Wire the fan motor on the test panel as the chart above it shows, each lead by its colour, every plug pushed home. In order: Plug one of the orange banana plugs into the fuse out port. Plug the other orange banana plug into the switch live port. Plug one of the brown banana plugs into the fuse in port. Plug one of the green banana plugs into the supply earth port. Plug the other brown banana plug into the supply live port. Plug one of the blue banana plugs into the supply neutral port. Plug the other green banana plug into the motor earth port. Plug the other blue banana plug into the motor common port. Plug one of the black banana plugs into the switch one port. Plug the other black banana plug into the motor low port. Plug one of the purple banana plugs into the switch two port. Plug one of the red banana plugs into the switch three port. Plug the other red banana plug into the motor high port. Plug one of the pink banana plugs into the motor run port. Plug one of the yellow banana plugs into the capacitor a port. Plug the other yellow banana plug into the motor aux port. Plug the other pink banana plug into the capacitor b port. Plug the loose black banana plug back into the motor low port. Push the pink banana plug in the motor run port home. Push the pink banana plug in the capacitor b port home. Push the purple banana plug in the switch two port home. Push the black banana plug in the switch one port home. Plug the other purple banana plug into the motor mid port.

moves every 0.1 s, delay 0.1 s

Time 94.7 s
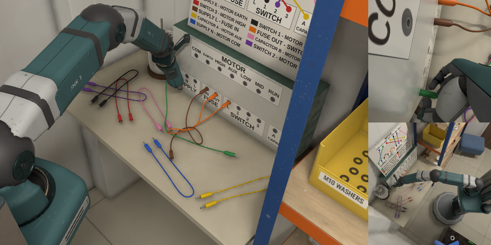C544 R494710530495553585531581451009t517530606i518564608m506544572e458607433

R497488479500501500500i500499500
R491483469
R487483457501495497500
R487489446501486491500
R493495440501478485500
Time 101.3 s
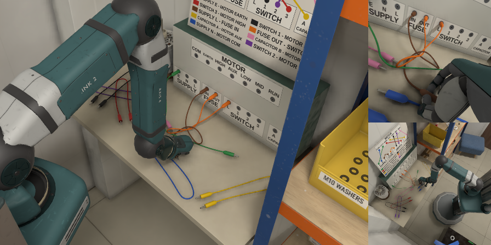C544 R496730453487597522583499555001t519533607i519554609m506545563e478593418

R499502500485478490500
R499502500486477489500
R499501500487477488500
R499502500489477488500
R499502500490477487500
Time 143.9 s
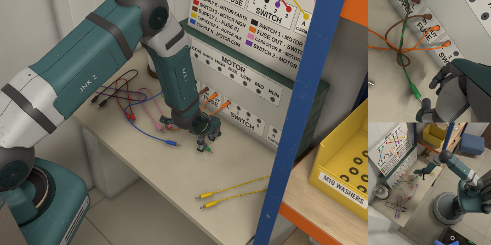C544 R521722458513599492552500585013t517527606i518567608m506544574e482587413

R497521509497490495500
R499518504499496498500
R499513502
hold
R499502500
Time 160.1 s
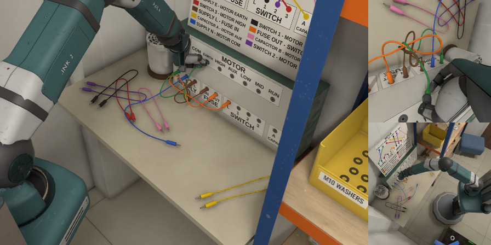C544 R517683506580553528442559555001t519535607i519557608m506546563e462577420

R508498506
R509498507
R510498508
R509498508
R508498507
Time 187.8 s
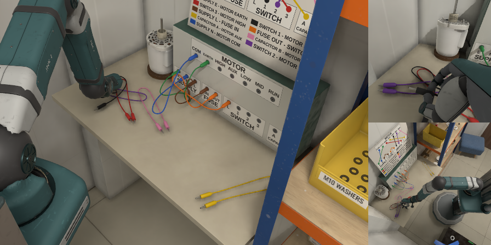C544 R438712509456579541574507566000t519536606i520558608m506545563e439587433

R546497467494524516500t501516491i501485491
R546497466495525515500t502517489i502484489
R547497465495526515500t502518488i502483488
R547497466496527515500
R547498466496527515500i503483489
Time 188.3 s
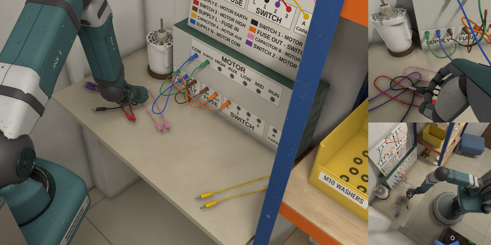C544 R461710492456571554590535527000t519537606i519558608m506545562e452580426

R547498466496528514500
R547497465497528514500
R547497465497529514500
R547497465497529513500
R548497467497529513500
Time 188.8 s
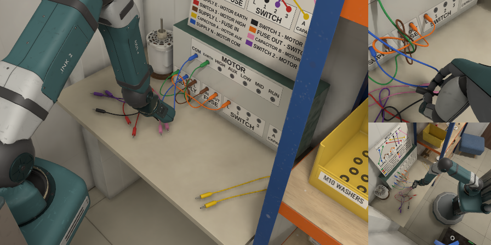C544 R485708476470565570579557480000t518537606i519558608m506545562e464575418

R551498472498529512500
R554500480498527511500
R556502490499524509500
R557504499499521508500
R554505507499517506500
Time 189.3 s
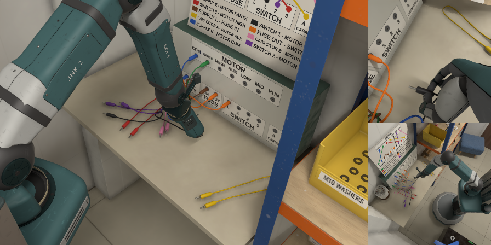C544 R512708467493564577549569447000t518537606i519558608m506545562e476577411

R550505513499512504500
R540505517500507502500
R531504519500503501500
R521503516500501500500
R513502511
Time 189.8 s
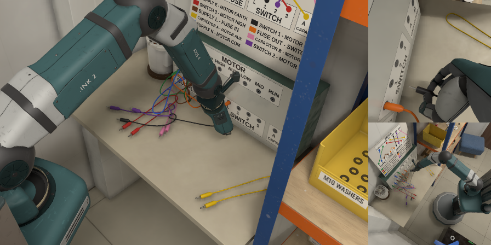C544 R534711476501565576536571439000t519537606i519558608m506545562e482588413

R506501505
Rt501515491i503486491
Rt501511494i502489494m500501499
Rt501508496i502492496
Rt500508496
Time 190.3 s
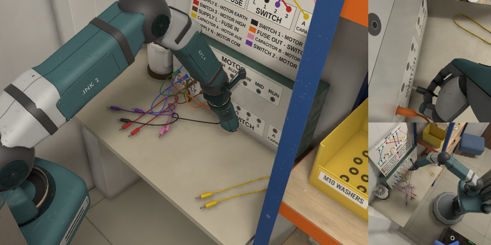C544 R536711478501565576536571439000t519537606i519558608m506546562e483590413

Rm500499501
R501500500500499499500
R502501501499494498500
R503501502498490497500
R503501503
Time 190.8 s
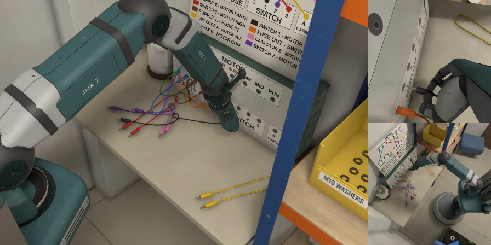C544 R536711478499565576541570441000t518537606i519558608m506545563e483591413

R503500503500497499500
R503500503
R504499503
R504498502500500500500
R505497502t501509495i501491495
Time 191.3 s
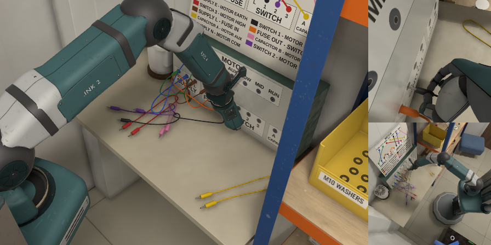C544 R538711479496566575544568442000t517537606i519558608m506545563e483592413

Rt502511494i501489494
Rt503513493i502487493
Rt504515492i503486492
Rt504516490i504484490
R501500501t504518489i504483489
R498500498
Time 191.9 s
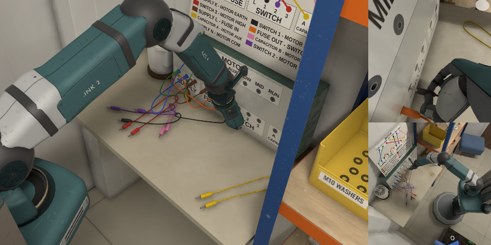C544 R538711479496566575544568442000t517537606i518558608m506545563e484592413

R495500495
R494500494t503516491i503485491
R495499496t502512493i502488493m500501499
R497500498t502508496i502492496
hold
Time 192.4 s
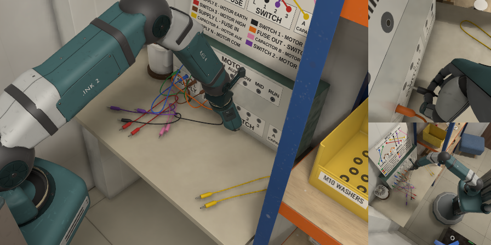C544 R536711477496566575545568442000t518537606i518558608m506546562e483590413

hold
Rm500499501
hold
R501501501
R501503503500499500500
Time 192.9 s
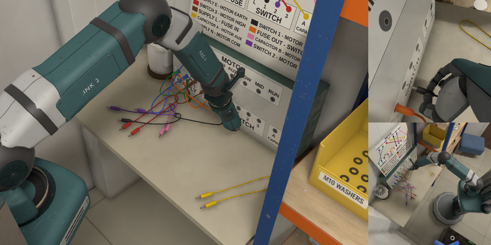C544 R536711477496566575544568442000t518537606i519558608m506545563e483590413

R502503504
R503501504
R503499503
R503499503
R504498503
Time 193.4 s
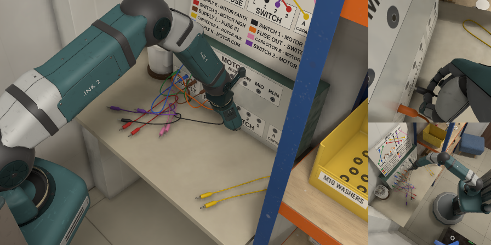C544 R537712479496566575545568442000t518537606i519558608m506545563e483592413

R505497502
R505496502500500500500t502510494i501489494
Rt503512494i502488493
Rt503514492i502486491
Rt503515491i501484490
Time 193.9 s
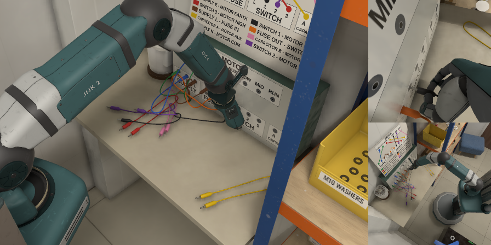C544 R538711480496566575545568442000t518537606i523558609m506545563e484592413

Rt502514492i498485490
hold
Rt503510495i500489494m500501499
R500501500501501500500t503508496i501491495
R500501500503503499500
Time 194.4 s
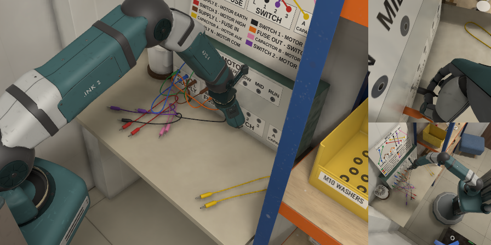C544 R539711480496566575545568442000t517537606i518558608m506545562e484592413

R501500501505504498500t503509495
R502499502504503498500t503508496m500499501
R504499504t503509495i501490494
R505499505t503511494i501488493
R506499506t503513493i502487492
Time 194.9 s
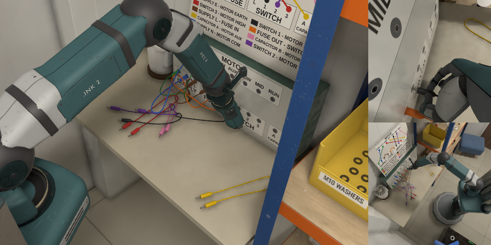C544 R539710481501562578544570444000t518537606i519558608m506545563e484592413

R506499506t503515492i503486491
R507498507t504517491i504484490
R507498508t505518489i504483488
R507498508500500500500
hold
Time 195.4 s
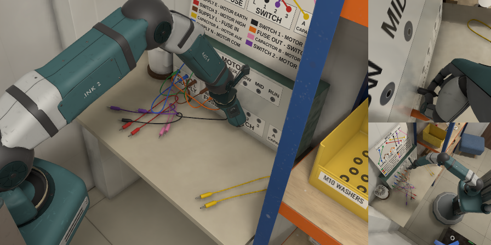C544 R541710483500563578544570443000t517537605i518558608m506545563e484594414

R504498505t505518490i504482488
R503499503
R501500501
R500500500
R499500499
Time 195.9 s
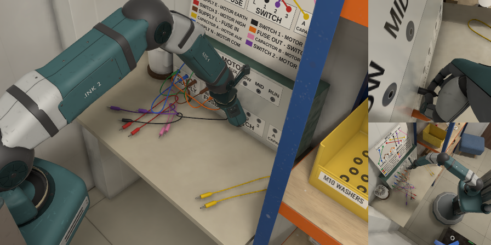C544 R541710483501562578544570444000t517537606i518558608m506545563e484594414

R499500499
R499500499t504516491i503484490
Rt504517490i504483489
Ri504482488
Rt503514492i502485490m500501499
Ri503486491
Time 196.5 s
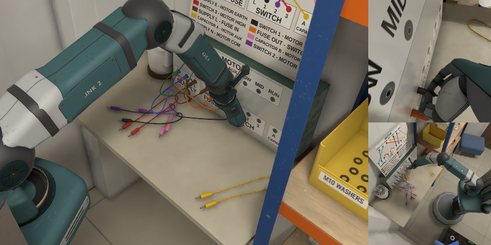C544 R541710482500563578544570444000t518537606i519558608m506545563e484593414

Rt501507497i501493496m500500499
Rt499500500i498500500m500499501
Rt499497500i499502500
Rt500495500i499504500
Rt500495501i499504500
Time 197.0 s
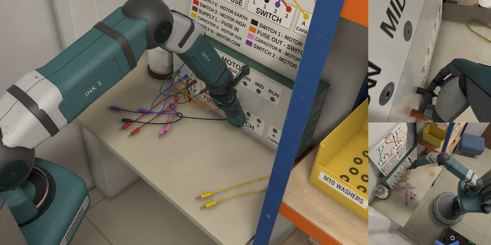C544 R541710482501562578544570444002t518535606i518560609m506545563e484593414

Rt501497500
Rt500499500i500502500m500499504
Ri500501499m500498507
R500496495500501500500t499499500i500500499m500498507
R499491488500502500500m500500506
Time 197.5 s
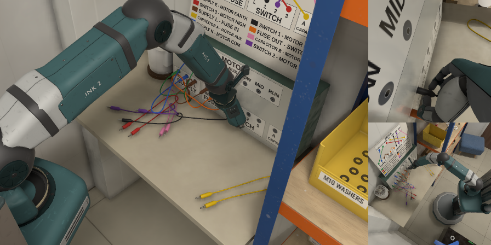C544 R541710482501563578544570443007t518531606i518564608m506542569e484592413

R494484477500502500500m500501505
R485480466500502500500
R470481463500497498500
R454486466499490496500
R442490476497479492500
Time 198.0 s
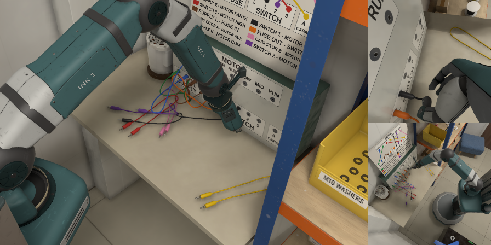C544 R532702467501562578546569444008t517531606i518564608m507543574e480575407

R437493488496469487500
R438495501496462483500
R441497513495458481500
R445498521494456479500
R447499524495455477500
